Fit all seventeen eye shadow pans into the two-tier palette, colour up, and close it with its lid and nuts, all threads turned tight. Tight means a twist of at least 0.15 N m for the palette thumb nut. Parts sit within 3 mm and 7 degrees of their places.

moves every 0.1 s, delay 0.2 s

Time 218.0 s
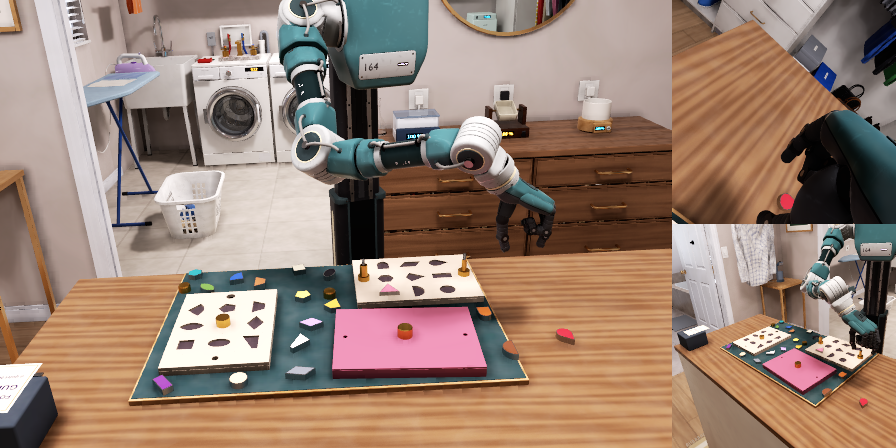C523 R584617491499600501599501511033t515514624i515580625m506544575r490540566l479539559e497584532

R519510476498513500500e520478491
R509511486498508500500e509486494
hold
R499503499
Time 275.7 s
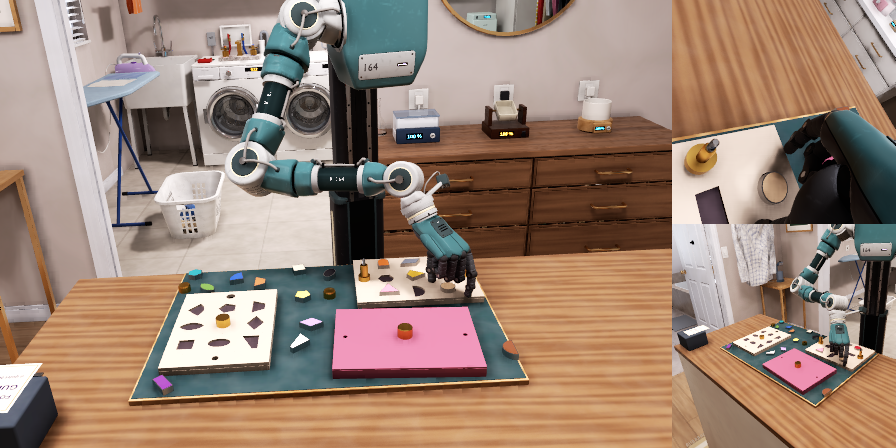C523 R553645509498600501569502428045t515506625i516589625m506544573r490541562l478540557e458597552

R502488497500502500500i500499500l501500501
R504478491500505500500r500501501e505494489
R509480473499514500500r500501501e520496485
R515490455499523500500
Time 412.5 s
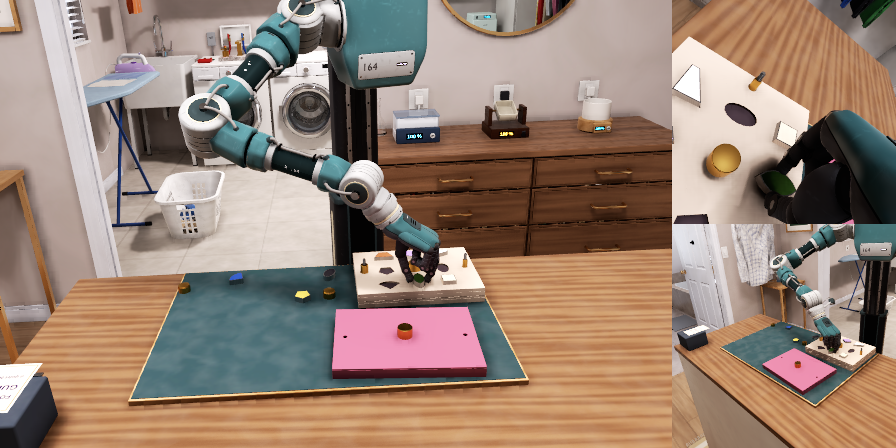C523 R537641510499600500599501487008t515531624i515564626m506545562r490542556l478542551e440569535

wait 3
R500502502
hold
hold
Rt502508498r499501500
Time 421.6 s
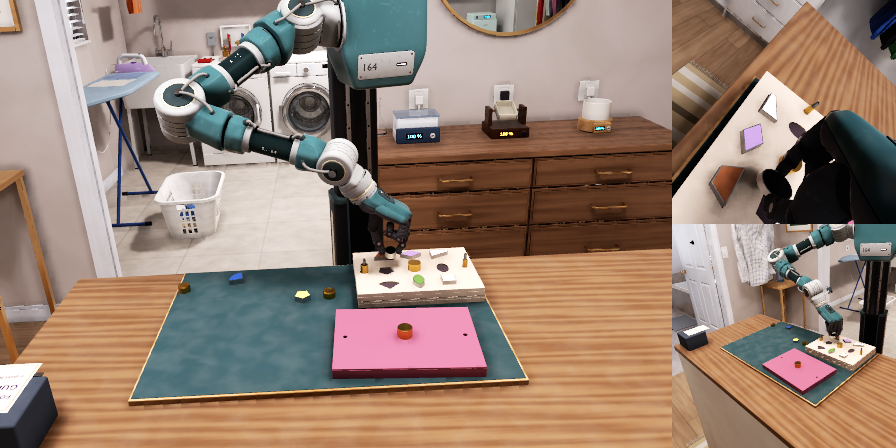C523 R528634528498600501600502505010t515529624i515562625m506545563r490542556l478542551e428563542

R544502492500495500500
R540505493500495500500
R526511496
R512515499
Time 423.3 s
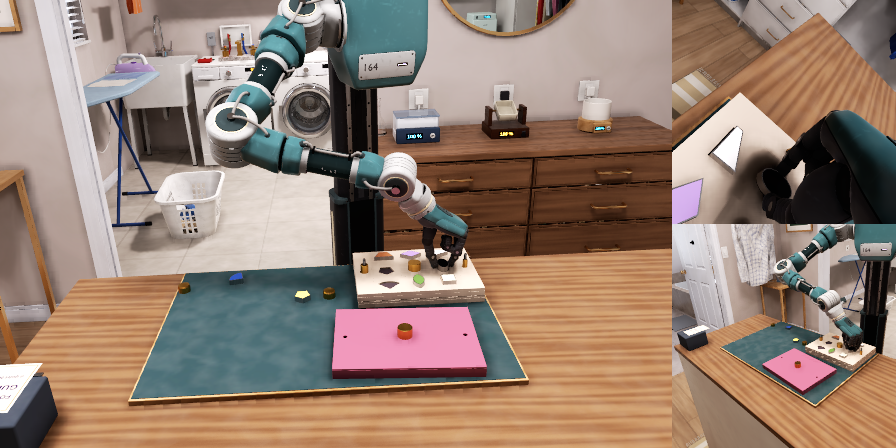C523 R551641524496600501599503516010t516529625i515563626m506545563r489543556l478542551e452573530

R502502500
hold
R501502501
hold
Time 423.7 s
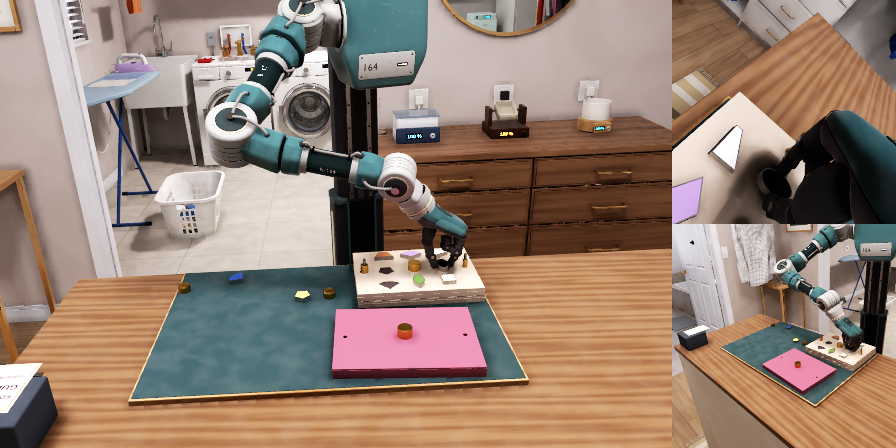C523 R551641524496600501599503516010t516529625i515562625m506545563r489543556l478542551e453573530

hold
Rt500505499i500495499
Rt500499500i500499500
Ri500501500
Rt500499500i500502500
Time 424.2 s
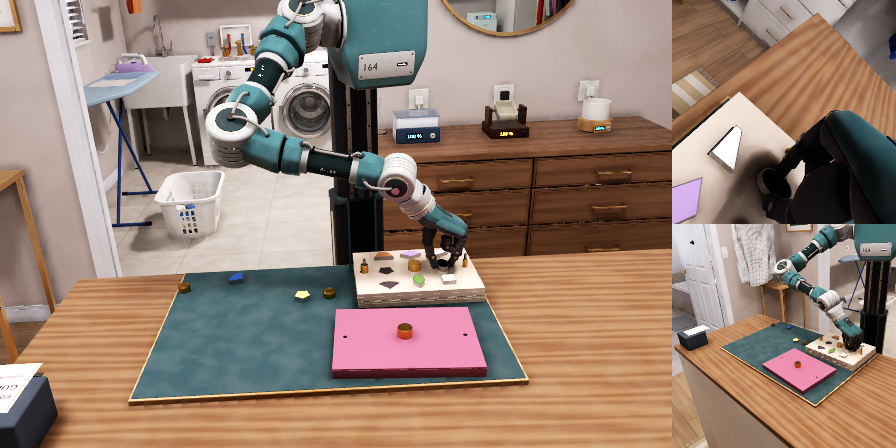C523 R551641524497600501599503516010t516529625i515562625m506545563r489543556l478542551e453573530

Rt500499500i500503500
Rt500498500i499504500
Rt500492500i500511500m500499504r500499502l501498502
Rt500488500i500519500r500498506l500499503
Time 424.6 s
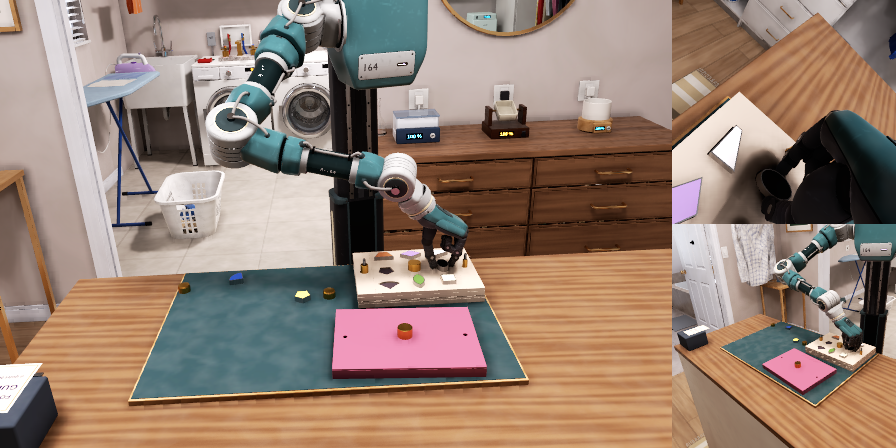C523 R551641524497600501599503516013t516527625i515564625m506545563r489543556l478542551e453573530

Rt499488499i500522499m500499508r500499505l501498505
Ri500519499m500499507l500499503
Ri500515499m500500506r500500502
Rm500500504r500500502l500500502
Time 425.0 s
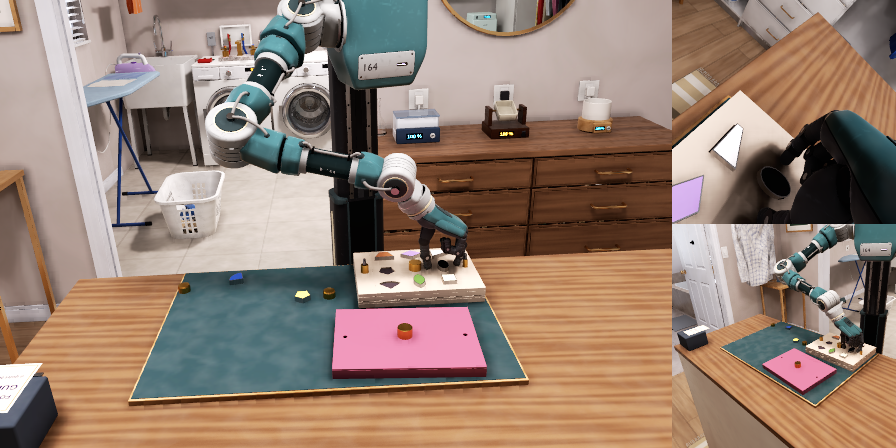C523 R551641524496600501599503516031t515515624i516578625m506544569r490541561l478540555e453573530

Rt501498501
Ri498505500r500500502
R501500500t501500500i498502500r500499503l501499503
Rt501506500i499492501m500500499r500499501l501499501
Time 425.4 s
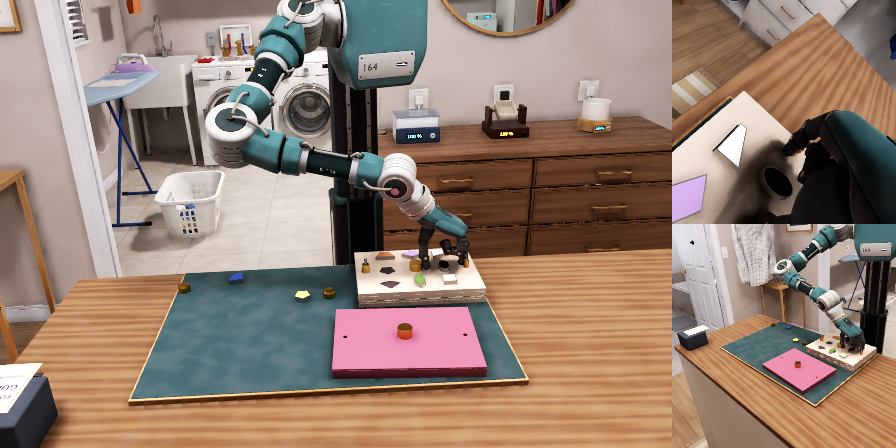C523 R551641524496600501599503517038t514513624i516588624m506543574r490541563l478540557e453573530

R500493501t501509499i500487500m500500497r500500497l501500498
R498482501r500500497
R486475503t500495500i500499500m500500501r500500502l500500501
R467476505500499500500r500500502l500500502
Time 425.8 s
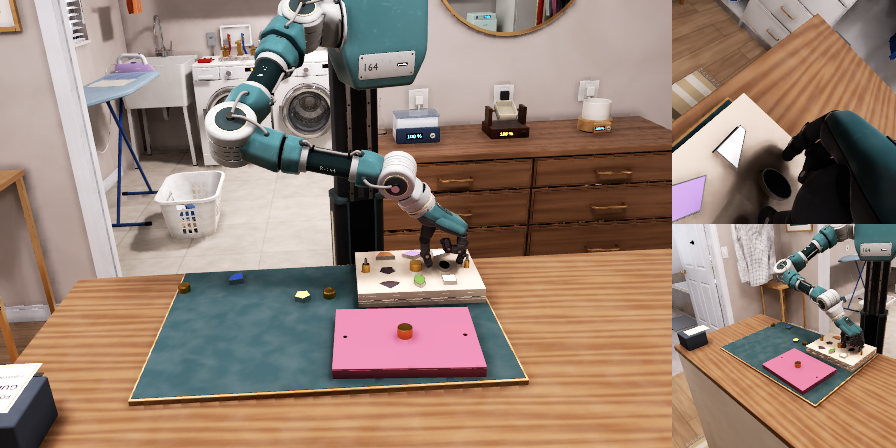C523 R551639524496600501599504517027t515519624i515579625m506543572r490541563l479539557e452573530

R450484506r500500502e454473515
R443493506499498500500r500500501l500500501
R441500507
R441502508500498500500
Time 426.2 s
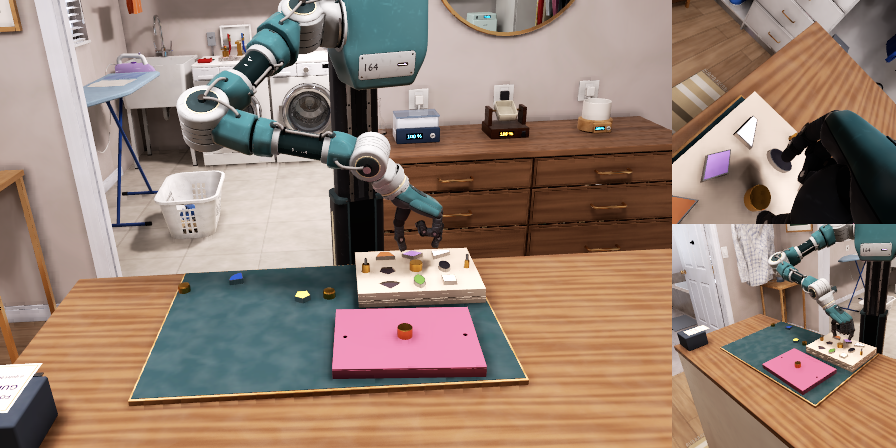C523 R536630525497600500598503517034t515513624i515580625m506543574r490540565l478539559e440565533

R441501507
R441501506500498500500
R441502507
R441502507500498500500
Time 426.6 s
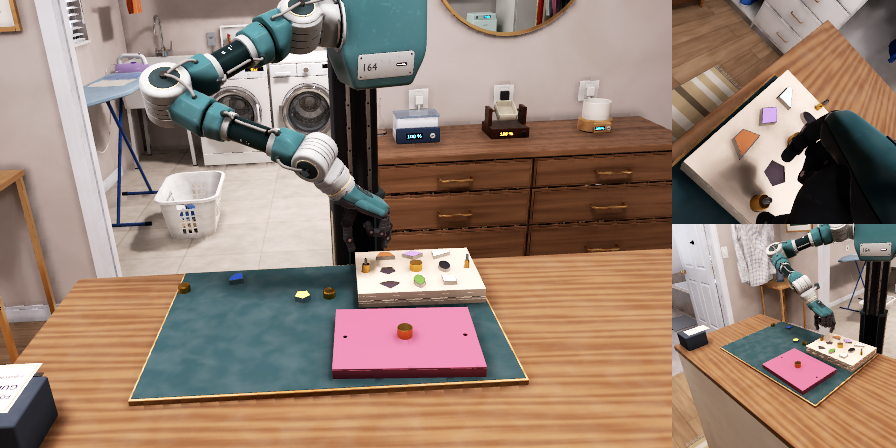C523 R511630527497600500598503519034t515513624i515581625m506543574r490540566l478539559e421555546

R441502507
R440501506500498500500
R441501506
R441501506500498500500
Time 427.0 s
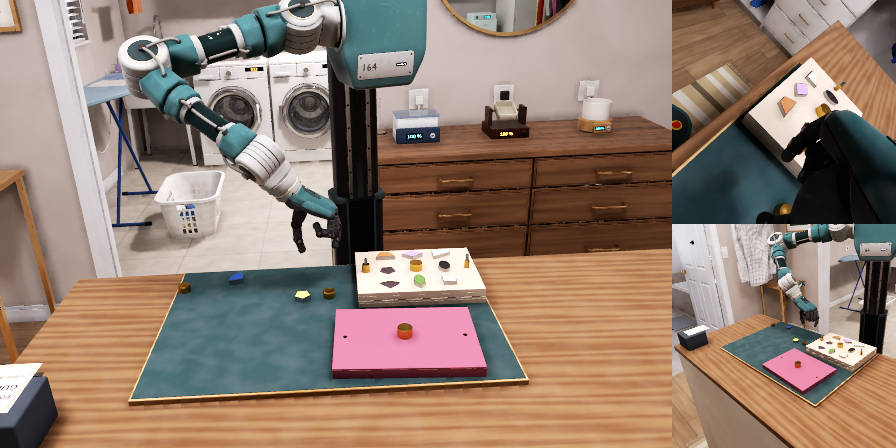C523 R485630530498600500598502521035t515513624i515581625m506543574r490540566l478539559e409544560

R441503506
R442507506501498500500
R450515505
R462524503500498500500
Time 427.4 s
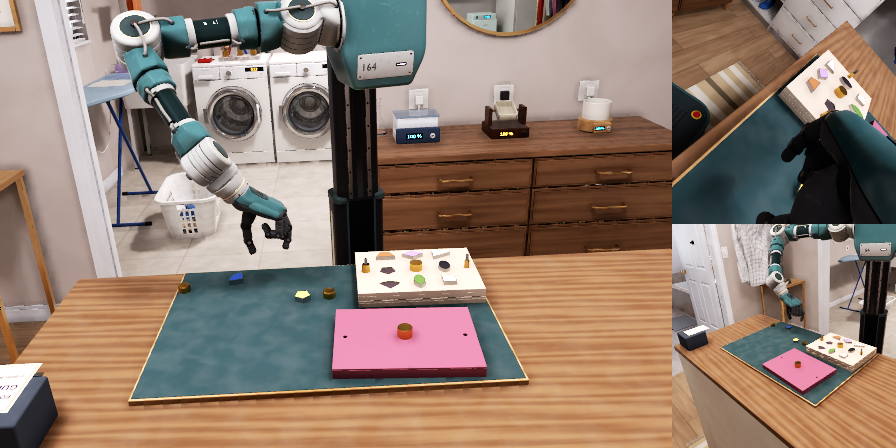C523 R460631532499600500597501523035t515513624i515581625m506543574r490540566l478539559e403532571

R476528502
R490526501
R499519500
hold
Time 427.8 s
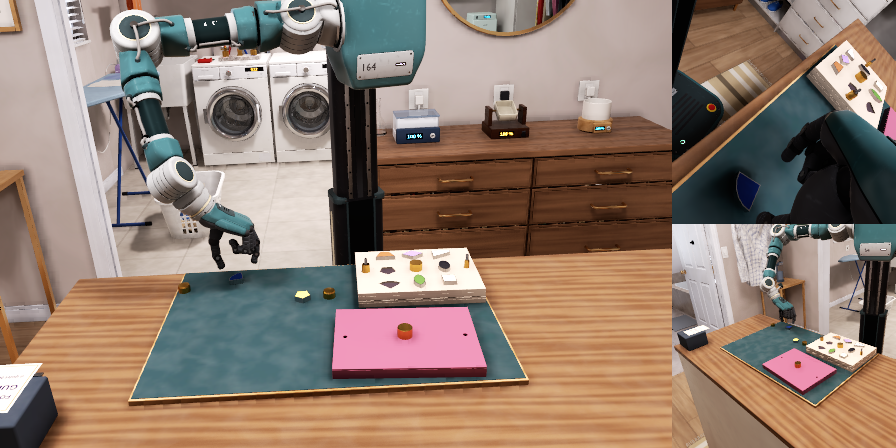C523 R445640533499600501597500525035t515513624i515581625m506543574r490540566l478539559e403532572

hold
hold
R498496502500501500500
R495494503500502500500
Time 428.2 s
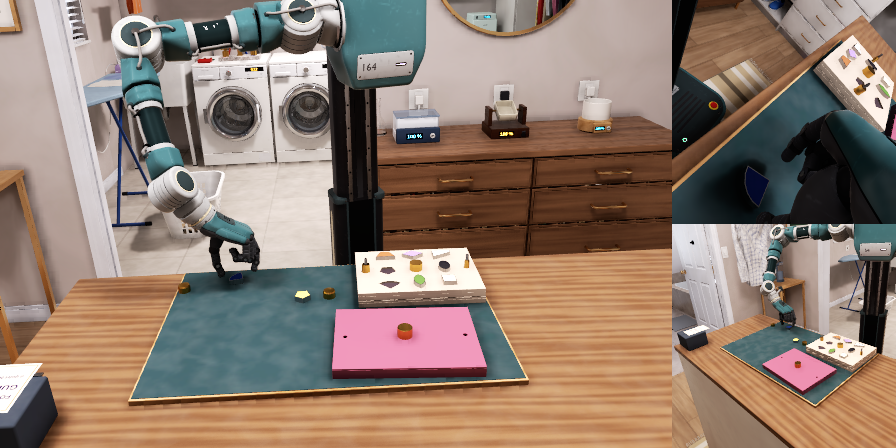C523 R445643533499600501597501525035t515513624i515581625m506543574r490540566l478539559e403535570

R496499503
R499506502
R500506501
hold
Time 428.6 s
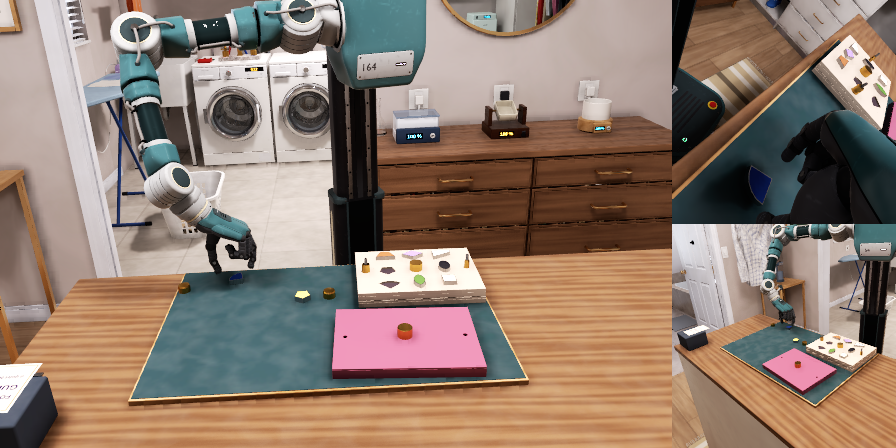C523 R444642534499600501597501523035t515513624i515581625m506543574r490540566l478539559e403533571

hold
R501506500t500504500i500497500
R501510499500501500500t500506500i500495500
R502512499
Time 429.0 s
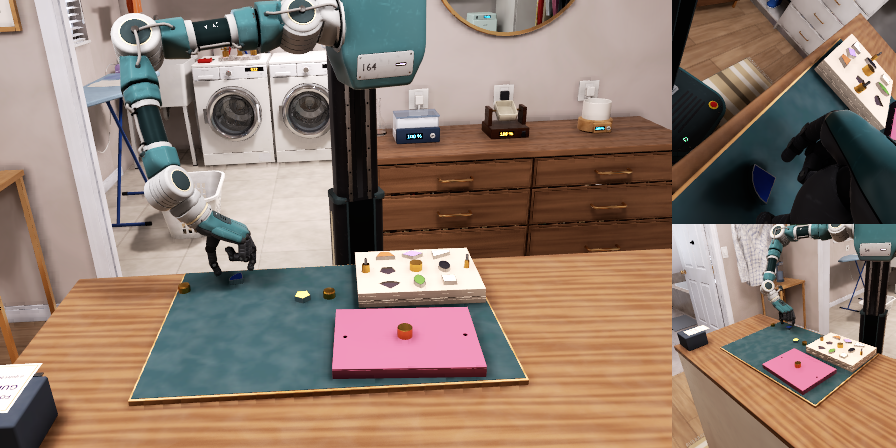C523 R443643534499600501597501524034t515513624i515581625m506543574r490540566l478539559e403534571

R501511500t500504500i500495500
R501509500t500504500i500496500
R501506500i500496500
Rt500504500i500496500
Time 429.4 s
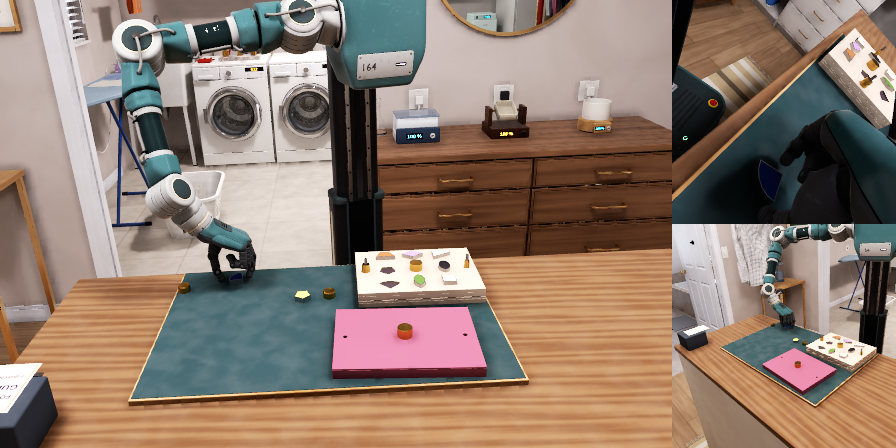C523 R443647534499600501597501523026t515519624i515575625m506543574r490540566l478539559e404536570

Rt500504500i500496500
Rt500504500i500496500
Rt500504500i500496500
Rt500504500i500496500
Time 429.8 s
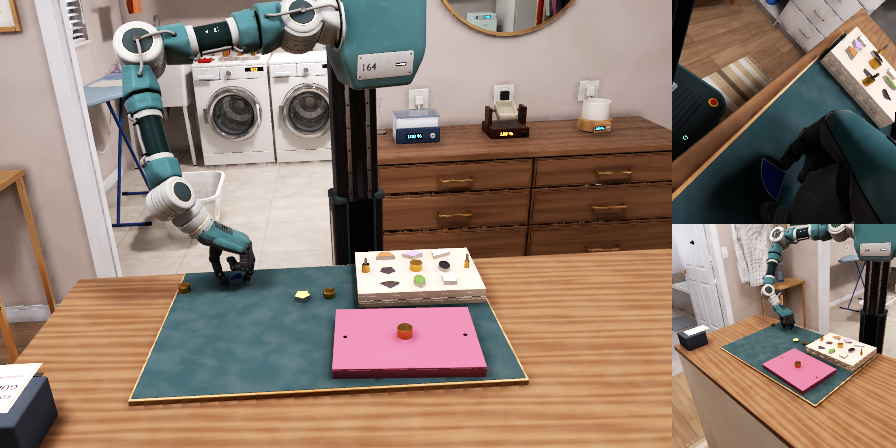C523 R444648534499600501597501523019t515523624i515570625m506543574r490540566l478539559e404537569

Rt500504500i500496500
Rt500501500i500499500
Rt500505499i501495499m500500499r500500499l501500499
Rt500508498i501492498m500500497r500500497l501500497
hold
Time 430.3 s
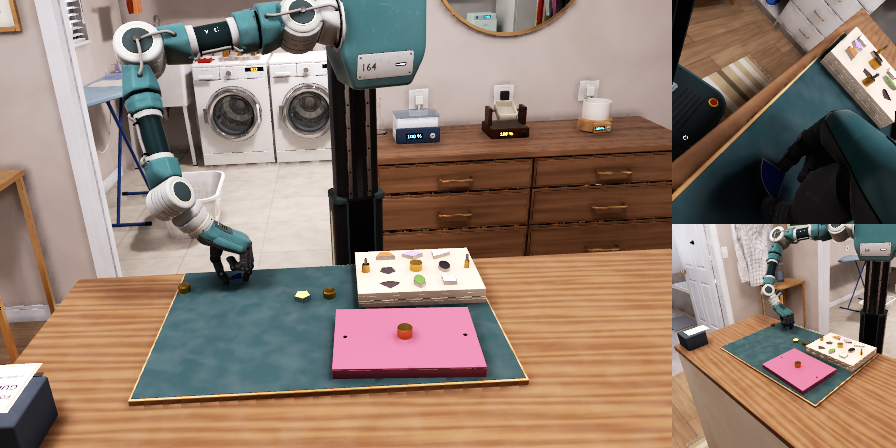C523 R444648534499600501597501523015t515526625i515568626m507543574r490540566l478539559e404537569

Rt501509498i501491498m500500497r500500497
Rm500500497r500500497l501501498
Rm500500497l501501498
Rm500500497r500500497l501501498
R501500500m500500497r500501497l500500498
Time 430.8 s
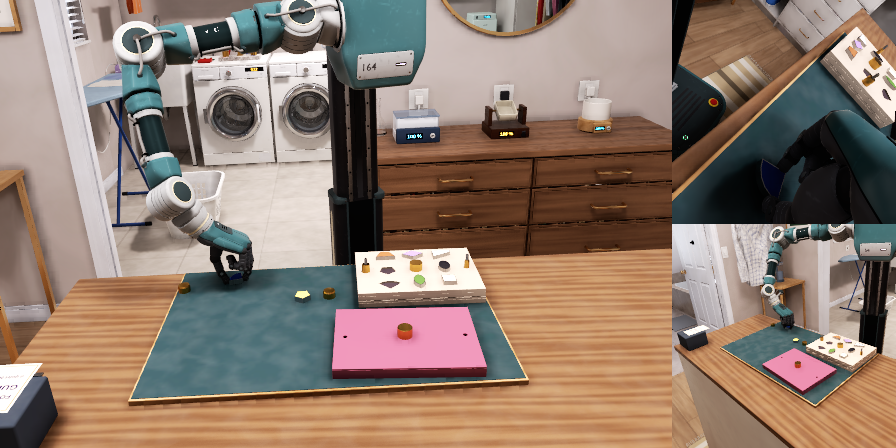C523 R444648534499600501597501523013t515527624i516566625m507544570r490540562l479539556e404537569

R501499500
R501497500m500500497r500501497l500500498
R501495500
R501493500
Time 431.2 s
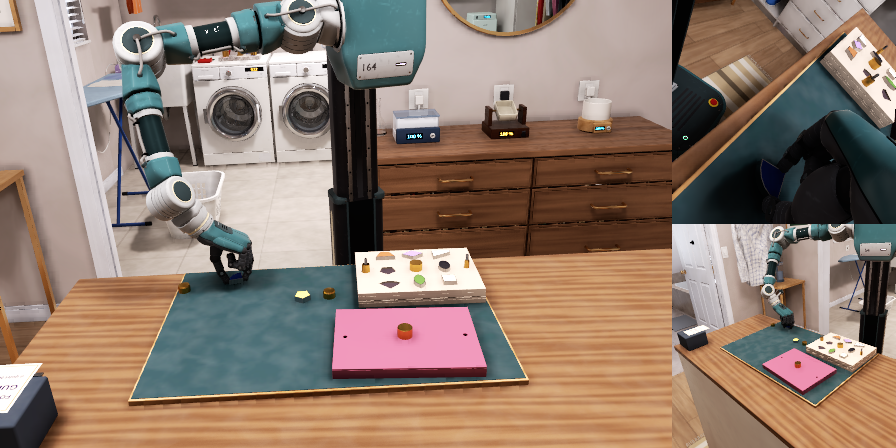C523 R444648534499600501597501523013t515527624i516566625m507544566r490541559l479540553e404537569

R501493500m500501498r500501499l500501499
R501496500
hold
hold
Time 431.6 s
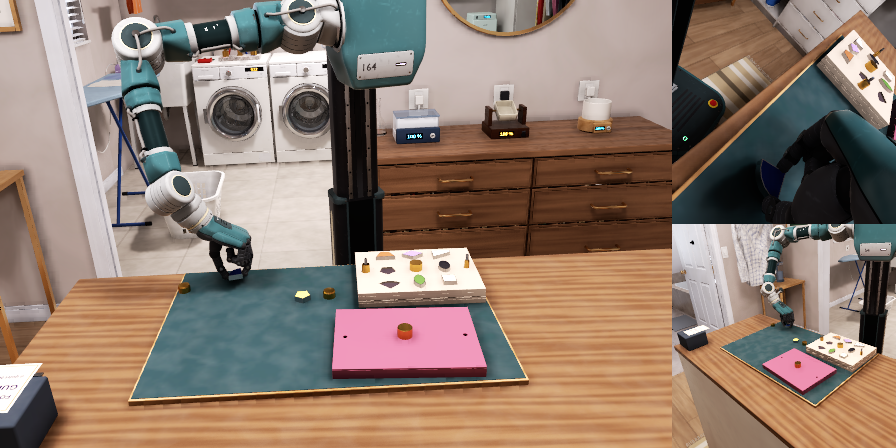C523 R444645534499600501597501523013t515527624i516566625m507544564r490541557l479540552e403535570

R504488498500501500500
R510475497500503500500
R523472493500508500500
R535479489500513500500
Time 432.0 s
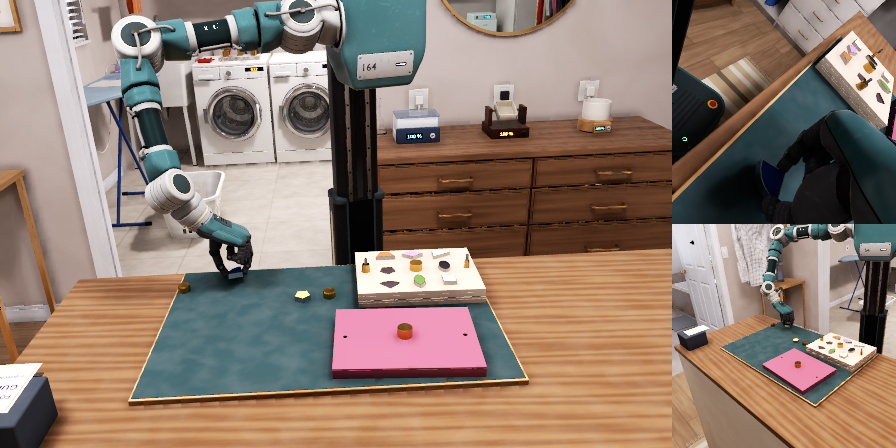C523 R444643533499600501597500522014t515527624i516566625m507545563r490542556l478541551e403534571

R543488485500516500500
R546495484500517500500
R548499484500518500500
R547501485500518500500
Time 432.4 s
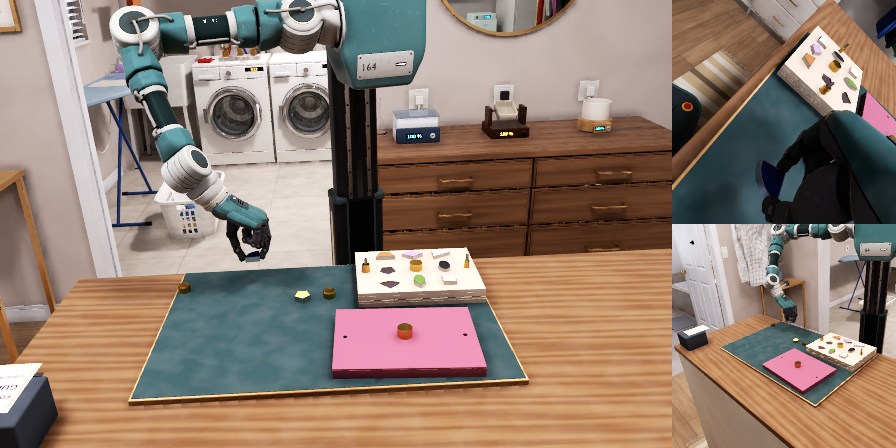C523 R457634530499600500600501506014t515527624i516566625m507545563r490542556l478541551e403531573

R546501485500518500500
R545500485500517500500e507515483
R545500485500517500500
R544500486500517499500
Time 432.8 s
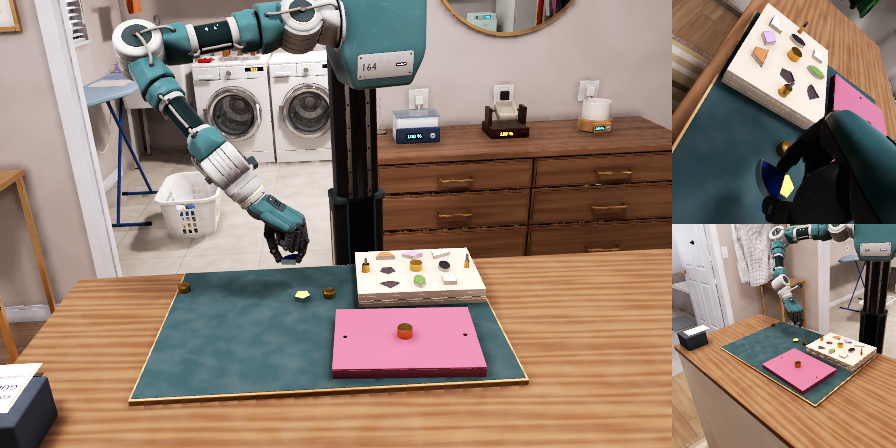C523 R473634524499600501599501484014t515527624i516566625m507545563r490542556l478541551e405537567

R545501487500517499500
R545501485500518500500e515530483
R546501484500519500500
R546501484500519500500
